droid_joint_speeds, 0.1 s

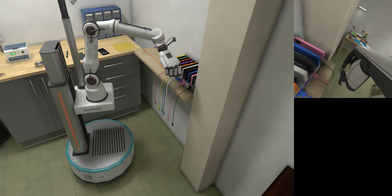R joints 9 3 101 -58 66 67, 620 -195 1026, 17 -1 -99, 27 -96 6, 1, tips 21 50 156, 26 80 158, 9 65 88, -14 62 79, -32 60 72. Torso joints 392. Base. Camera 241 -1273 1728, 13 78 -61, 98 -18 -1

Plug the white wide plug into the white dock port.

[0.05, -0.15, -0.07, 0.04, 0.18, -0.27, 1.00, 0.000, 0.000, 0.000, 0.000, 0.000, 0.000, 0.000, 0.000, 0.000, 0.000, 0.000, 0.000, 0.000, 0.000, 0.000, 0.000, 0.000, 0.000, 0.00]
